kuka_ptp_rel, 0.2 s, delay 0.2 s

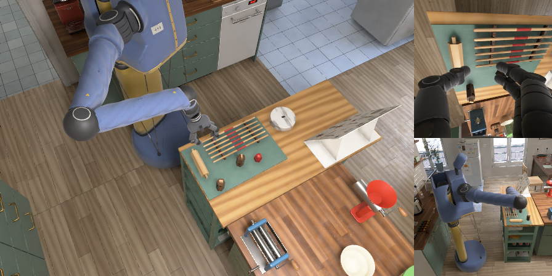R joints 106 57 -118 133 -62 -19 99, 623 -257 1053, 30 12 -95, 43 87 25, 54, tips 0 -39 176, 15 37 178, -15 37 178. Torso joints 842. Base. Camera 1073 -910 2419, -29 42 -86, 80 60 3

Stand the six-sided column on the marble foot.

PTP_REL {A1 1.41, A2 -1.10, A3 -1.39, A4 0.81, A5 -1.59, A6 -0.47, A7 2.07}
GRIP(53.7)
